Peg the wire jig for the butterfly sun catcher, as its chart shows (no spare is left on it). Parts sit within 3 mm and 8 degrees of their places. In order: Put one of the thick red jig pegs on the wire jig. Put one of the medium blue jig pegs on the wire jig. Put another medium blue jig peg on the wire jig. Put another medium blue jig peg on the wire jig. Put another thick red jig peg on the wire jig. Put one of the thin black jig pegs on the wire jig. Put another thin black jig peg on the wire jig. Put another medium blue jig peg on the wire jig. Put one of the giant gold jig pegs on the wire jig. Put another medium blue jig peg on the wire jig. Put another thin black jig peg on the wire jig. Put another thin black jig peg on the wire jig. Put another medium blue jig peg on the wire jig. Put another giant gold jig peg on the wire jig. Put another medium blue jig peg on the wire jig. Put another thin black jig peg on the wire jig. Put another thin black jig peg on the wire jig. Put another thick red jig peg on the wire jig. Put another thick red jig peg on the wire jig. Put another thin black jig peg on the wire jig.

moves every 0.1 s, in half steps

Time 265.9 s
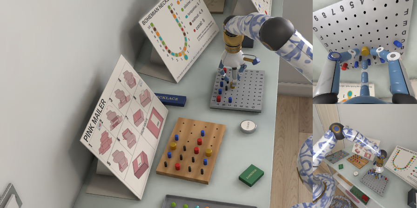C542 R543783591500600500414500448031t500477646i520511646m479511647e565684521

R473462452500496500500
R460474428500492500500
R454488412499488501500e499480439
R450498408497486500500
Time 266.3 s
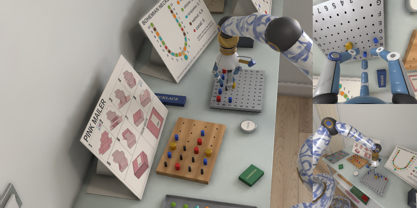C542 R535777577499600500417500444031t500477646i520511646m479511647e566678510

R449500406499484499500
R449500406500484500500
R449500406500484500500
R450500408499486499500
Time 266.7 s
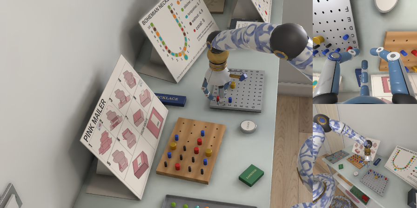C542 R524777556500600501425500434031t500477646i520511646m479511647e567676498

R449500406497488500500e499500450
R451502409499490501500
R454506415500492500500
R461514430
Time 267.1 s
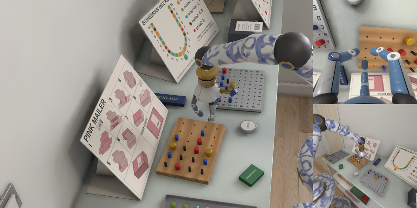C542 R513778536500600500430501428031t500477646i520511646m479511647e567676488

R470522446499498501500
R481524466
R492522485
R499516499
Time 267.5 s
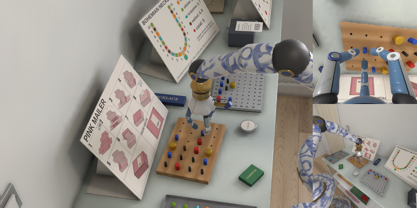C542 R509783528500600500431500428031t500477646i520511646m479511647e564678484

hold
hold
hold
hold
hold
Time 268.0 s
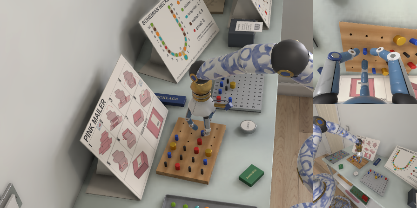C542 R509784528500600500431500428031t500477646i520511646m479511647e564679485

R500514500t500505500i496498500m506497499
R500526500
R497522500t500505500
R500514500t500505500i496498500m504498500
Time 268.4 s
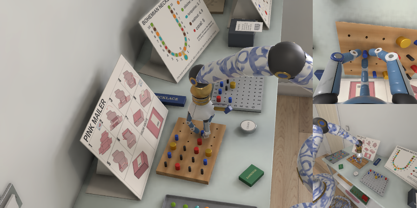C542 R509788528500600500431500428021t500482646i517509646m485509646e563680485

Rt500505500i496498500m504498500
Rt500505500i496498500
Rt500505500i496498500m504498500
Rt500505500i496498500m504498500
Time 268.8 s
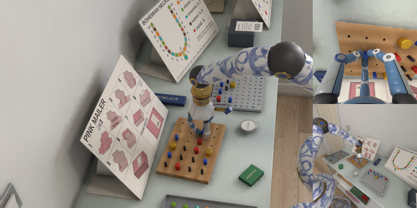C542 R509788528500600500431500428011t500488647i513507647m488507647e562680485

Rt500503500i496498500m504498500
R500498500t500503498i496498498m504498498
R500488500t500506496i491495495m508495495e500500492
R500474500t500510494i487492491m513492491
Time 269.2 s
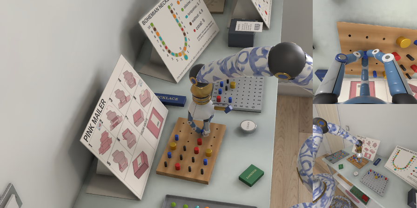C542 R509786528500600500431500428009t500489646i512507647m489506646e563680485

R500458500
R502448509
R515452532500504500500m512494493
R529462560499506499500
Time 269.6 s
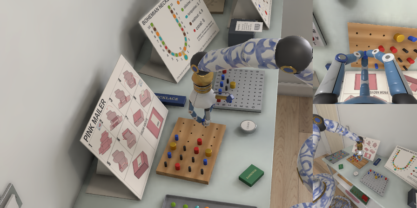C542 R511776533500600500430500429008t500489646i511506646m490506646e566676485

R539478583499510499500
R544492592501514499500
R546498596501516499500e493506541
R546500596500518500500e489512545
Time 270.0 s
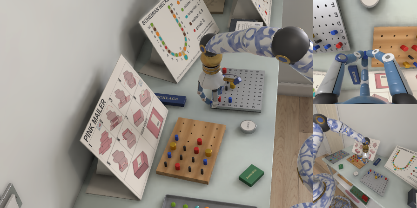C542 R521774553500600500422500437008t500489646i512506646m490506646e567676495

R546500596500520500500
R546500596500520500500
R546500596501520499500
R546500596501518499500
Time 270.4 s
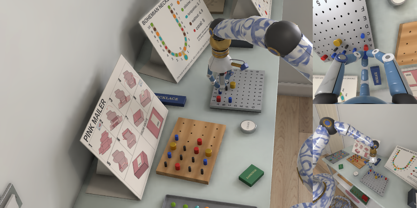C542 R530774575501600499414500449008t500489646i512506646m490506646e565679507

R546498596501518501500e495522558
R546498596501518501500
R546500596503516500500
R546502593501514499500
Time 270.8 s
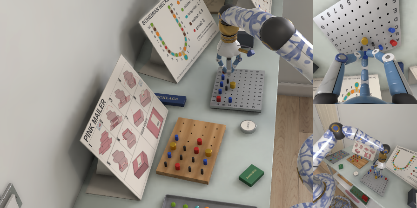C542 R540774596500600499408500461008t500489646i512506646m490506646e565684521

R542508586
R537516577501504501500
R527526557
R518536538e497532530
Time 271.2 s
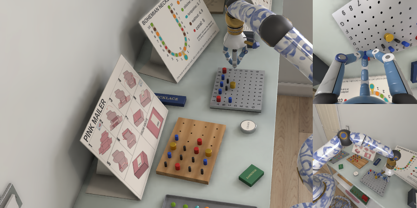C542 R547779611500600499407500464008t500489646i512506646m490506646e567692535

R508536517
R501530504
R500522500i487494493m512493493
R500514500
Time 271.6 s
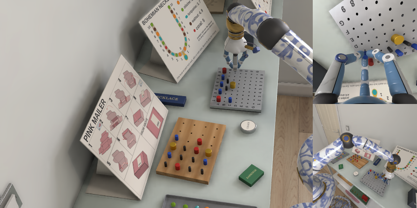C542 R548785613500600499407500464008t500489646i511506646m490506646e566696538

hold
hold
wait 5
R500500500
R500502503
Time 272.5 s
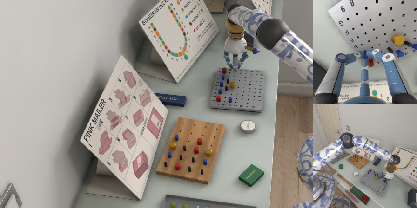C542 R548786613500600500407500464008t500489646i511506646m490506646e566696538

R500504503
R500508500
R500510500
R500510500
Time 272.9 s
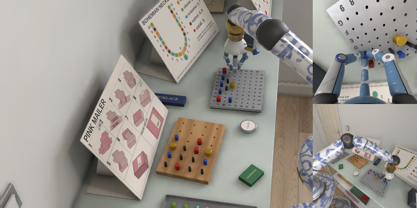C542 R548787613500600500407500464008t500489646i511506646m490506646e566697538

R500510500
R500510500
R500508500
hold
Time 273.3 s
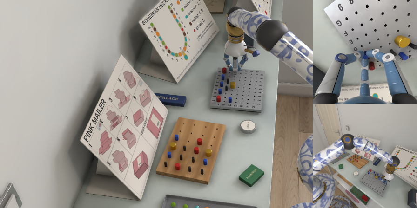C542 R548789613500600500407500464008t500489646i511506646m490506646e565698538

hold
R500502500t500505498i493497497m506496497
R500500500t500501500i499500500m501500500
Rt500499500i501500500m499500500
Rt500498500i501501500m499501500
Rt500498499i502501499m498501499
Rt500497500m498502500
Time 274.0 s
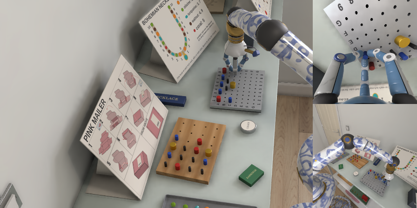C542 R548789613500600500407500464013t500487646i514507646m488507646e565698538

R500492500t500492500i506504500m494504500
R500480500i505503501
R499466499
R497456494
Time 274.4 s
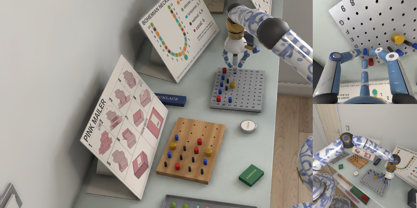C542 R548784613500600500407500464026t500479646i518510646m482510646e566696538

R487456471
R475464442500498500500
R466478420500494500500e487464434
R461490411499492499500m499500500
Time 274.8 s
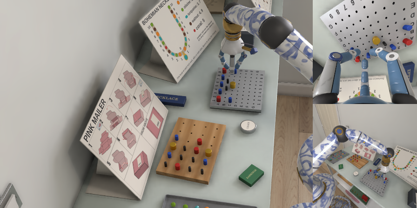C542 R542777599499600500408499461026t500479646i519510647m482510646e565688527

R457498407499490499500
R459500406499488499500
R460500407500486500500
R460500407500486500500e499478436
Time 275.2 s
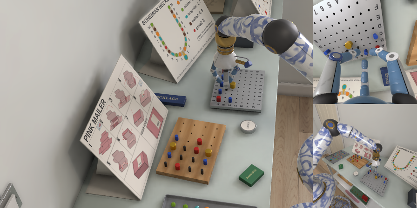C542 R533777578500600501412500452027t500479646i519510647m481510646e565681512

R459500406499486499500e499484439
R459500406497484500500e503486444
R460500407497484500500
R458500408499484499500
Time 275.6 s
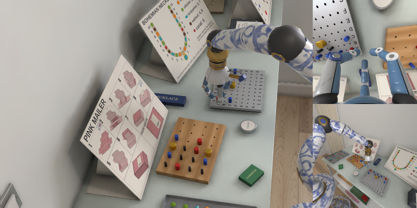C542 R524777557500600500418500443027t500479646i519510647m481510646e566677499

R457500407500486500500
R459500406499486501500
R460500407497486500500
R458500408499486499500e501500453
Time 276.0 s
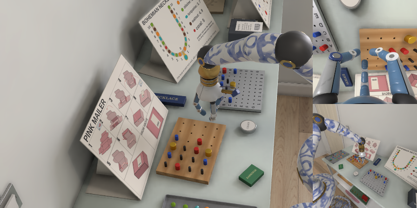C542 R515777537500600500425500434027t500479646i519510647m481510646e567675489

R457498407500488500500e501504451
R459500406500490500500e503504455
R460500407499492501500e501506459
R458500408499494501500
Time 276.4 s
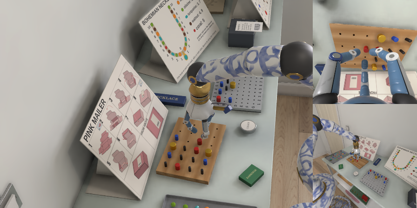C542 R506777516500600500430500429027t500479646i519510647m481510646e568676478

R461504411
R466510420
R472518439
R480524456499498501500
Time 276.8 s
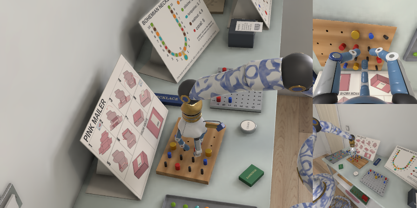C542 R500780500500600500430500428027t500479646i519510647m481510646e566680471

R491524478
R497518494
R500510500
hold
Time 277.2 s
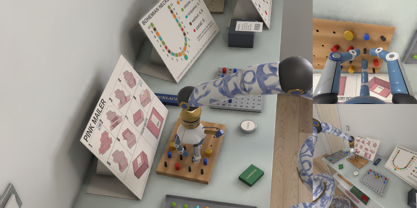C542 R499784498500600500431500428027t500479646i519510647m481510646e565681470

hold
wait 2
R500514500t500504500i496498500m504498500
R500528500
R500524500t500504500i495498500
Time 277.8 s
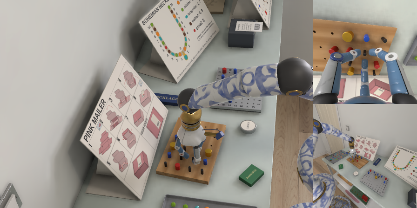C542 R499787498500600500431500428022t500482646i516509647m483509646e564683470

R500512500t500504500i495497500m504498500e495510494
R501506501t500504500i496497500m504498500
Rt500504500i495497500m504498500
Rt500504500i495497500m504498500
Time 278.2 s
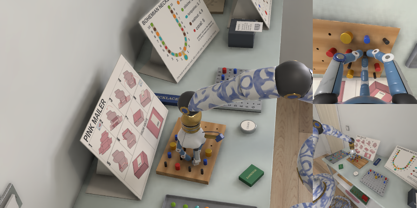C542 R499789498500600500431500428012t500486646i511506647m488507646e563684470

Rt500504500i495497500m504498500
Rt500504500i495497499m504498500
R500498500t500501499i497498498m502499499
R500488500t500505497i492495494m507496495
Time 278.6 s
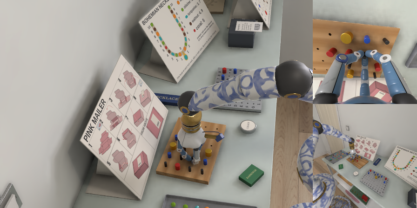C542 R499789498500600500431500428006t500489647i509505648m490506647e563684470

R500474500t500509495i487493491m512493492
R501458501t500510495i486492491m513493492
R504448507t500510495i487493492
R520450531t500508496i489494494m510494494
